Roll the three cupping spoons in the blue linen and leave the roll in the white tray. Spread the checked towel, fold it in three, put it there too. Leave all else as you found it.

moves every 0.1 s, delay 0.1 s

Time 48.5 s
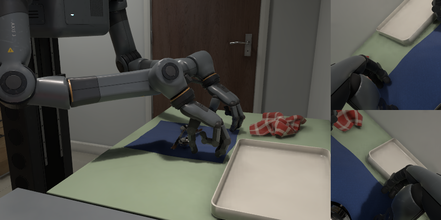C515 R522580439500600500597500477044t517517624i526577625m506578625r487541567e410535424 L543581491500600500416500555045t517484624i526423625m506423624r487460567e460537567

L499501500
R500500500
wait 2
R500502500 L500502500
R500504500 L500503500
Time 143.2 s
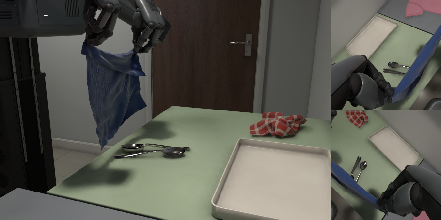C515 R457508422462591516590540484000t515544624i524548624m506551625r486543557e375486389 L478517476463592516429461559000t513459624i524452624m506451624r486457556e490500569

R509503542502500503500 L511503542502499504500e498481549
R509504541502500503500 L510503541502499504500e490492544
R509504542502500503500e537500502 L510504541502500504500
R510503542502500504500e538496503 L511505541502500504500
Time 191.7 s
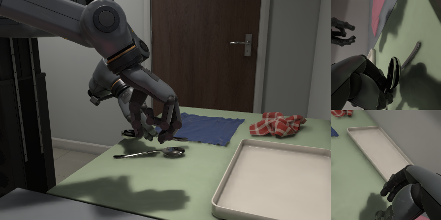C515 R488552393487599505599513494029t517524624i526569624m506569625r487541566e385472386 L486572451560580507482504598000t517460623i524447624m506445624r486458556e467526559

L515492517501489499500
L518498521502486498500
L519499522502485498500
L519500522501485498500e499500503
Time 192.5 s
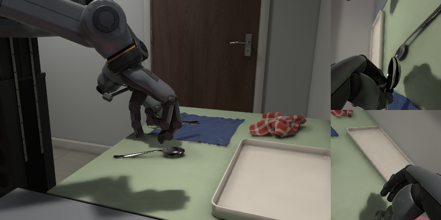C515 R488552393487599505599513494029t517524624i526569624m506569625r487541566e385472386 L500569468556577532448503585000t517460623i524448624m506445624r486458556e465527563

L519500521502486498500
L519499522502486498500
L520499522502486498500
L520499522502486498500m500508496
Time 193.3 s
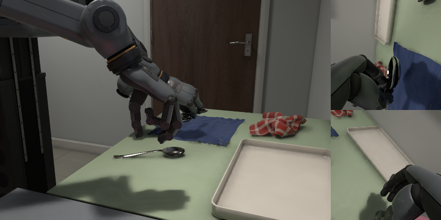C515 R488552393487599505599513494029t517524624i526569624m506569625r487541566e385472386 L518569488541572557417504555000t517460623i524448624m506446624r486458556e465528563

L513514513501491499500
L507519508500495499500
L503518504500498499500
L501512501
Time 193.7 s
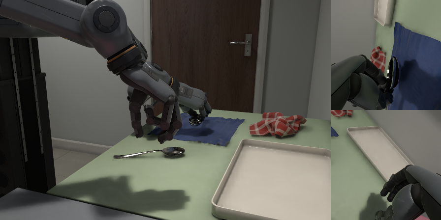C515 R488552393487599505599513494029t517524624i526569624m506569625r487541566e385472386 L524575495533570563409505542000t517460623i524448624m506446624r486458556e464528561

L500505500500500500500
hold
hold
hold
L499500500500503500500
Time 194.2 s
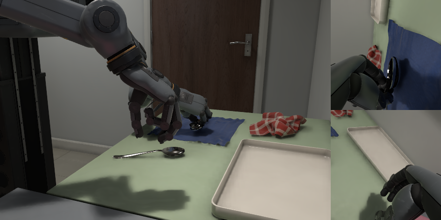C515 R488552393487599505599513494029t517524624i526569624m506569625r487541566e385472386 L524577495533570564409505542000t517460623i524448624m506446624r486458556e464528560

L498501500500505500500
L498503501500506500500
L498503502500506500500
L499504501500505500500
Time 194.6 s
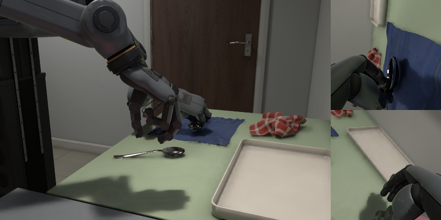C515 R488552393487599505599513494029t517524624i526569624m506569625r487541566e385472386 L524578495537570562412505547000t517460623i524448624m506446624r486458556e464528563

L500505500
hold
hold
hold
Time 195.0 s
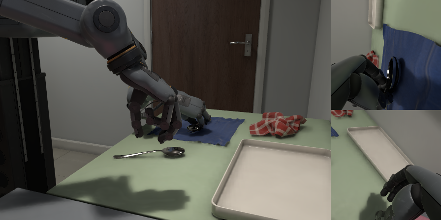C515 R488552393487599505599513494029t517524624i526569624m506569625r487541566e385472386 L523580495540569560414505551000t517460623i524448624m506446624r486458556e464528564

L500500501t501491497i500504498m500506496
Lt500497499i500501500m500502499
Lt500501500i500499500m500499500
Lt500501500i500499500m500499500
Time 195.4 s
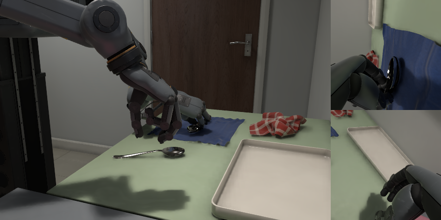C515 R488552393487599505599513494029t517524624i526569624m506569625r487541566e385472386 L523580495540570560414505551000t517461623i524446624m506445624r486458556e464528565

Lt500502500i500499500m500498500
Lt500502500i500498500m500497500
Lt500506500i501493500m500493500r500501502
Lt500510500i501491500m500492500r500501505
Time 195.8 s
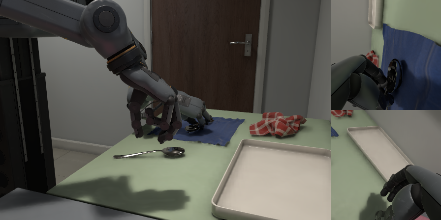C515 R488552393487599505599513494029t517524624i526569624m506569625r487541566e385472386 L523580495540570560414505551005t517464623i524444624m506442624r486458557e464528565

Lt500507500r500500506
Lr500501505
Lt500500501i500498501r500501505
Lt500500501r500501504
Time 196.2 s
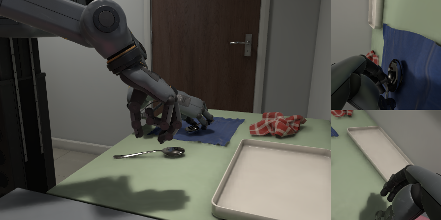C515 R488552393487599505599513494029t517524624i526569624m506569625r487541566e385472386 L523580495540570560414505551019t517471623i525436624m506435624r487459563e464528565

L500498500
L499489500r500500502
L499480499499501501500
L495475493496504504500
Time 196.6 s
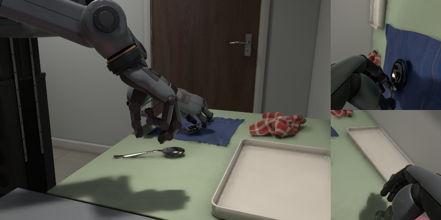C515 R488552393487599505599513494029t517524624i526569624m506569625r487541566e385472386 L523577495540570560414505551019t517471624i525436625m506435624r487459566e464528565

L492475488494507508500e505496509
L489482484492509510500e504496508
L488491482490510512500
L488496482490511512500
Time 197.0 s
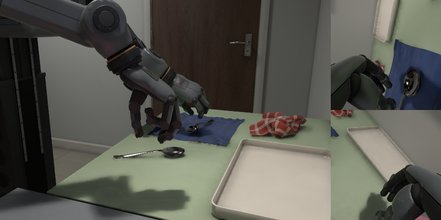C515 R488552393487599505599513495029t517524624i526569624m506569625r487541566e385472386 L518568488535582545422499562019t517471624i525436625m506435624r487460567e465527569

L488497481490511512500
L488497481490510512500
L488497481490510512500
L488498481490511512500
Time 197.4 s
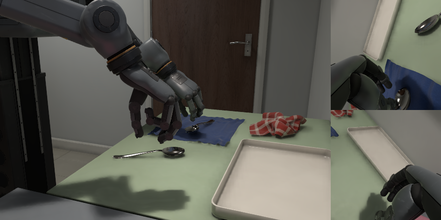C515 R488552393487599505599513494029t517524624i526569624m506569625r487541566e385472386 L513567479524593528433496574019t517471624i525436625m506435624r487460567e465527571

L488498482490511512500
L489498482490510512500
L489498481490510512500
L489498481490511512500
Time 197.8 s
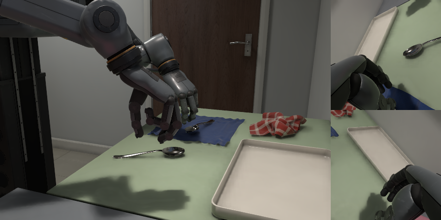C515 R488552393487599505599513494029t517524624i526569624m506569625r487541566e385472386 L507567470510599511447496585019t517471624i525436625m506435624r487460567e465527571

L489498481489511512500
L489498481489510512500
L489499481490511512500
L489499481490511512500
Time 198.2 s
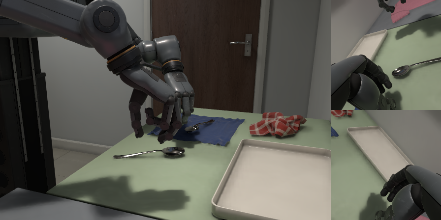C515 R488552393487599505599513494029t517524624i526569624m506569625r487541566e385472386 L501566461492600495462501593019t517471624i525436625m506435624r487460567e467525570

L489498481490510512500
L489499481490510512500
L489499481490511512500
L489500481490511512500
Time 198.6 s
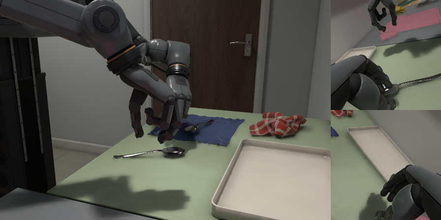C515 R488552393487599505599513494029t517524624i526569624m506569625r487541566e385472386 L496566452472595484477510597019t517471624i525436625m506435624r487460567e470524565

L489500480490510512500
L489499481490510512500
L489499482491510512500
L491500485493508510500
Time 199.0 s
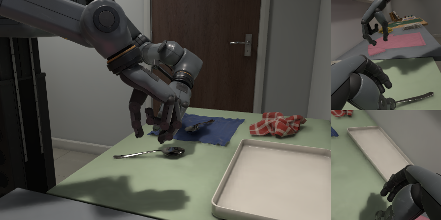C515 R488552393487599505599513494029t517524624i526569624m506569625r487541566e385472386 L490566443452585477489520597019t517471624i525436625m506435624r487460567e471522556

L494499489494506506500
L497499495497503503500
hold
hold
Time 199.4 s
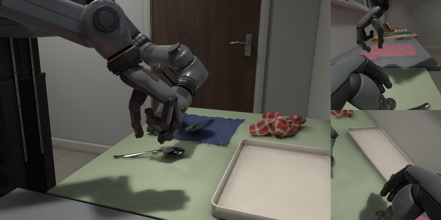C515 R488552393487599505599513494029t517524624i526569624m506569625r487541566e385472386 L488565440446580475493525597019t517471624i525436625m506435624r487460567e471522552

hold
L500511501t500502500i500498500m500498501
L501521502i500497500
L502527503500499500500t500502500
